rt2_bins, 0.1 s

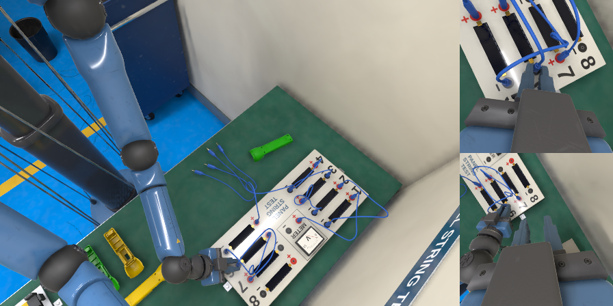R 681 -107 270, 29 41 -87, 82 -57 0, 27. L 618 30 58, 49 46 -74, 69 -73 1, 12. Base. Camera 655 -33 1011, -26 35 -90, 82 58 -1

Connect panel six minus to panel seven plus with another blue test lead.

0 128 128 128 128 128 128 182 128 128 126 126 129 128 255 128 128 128
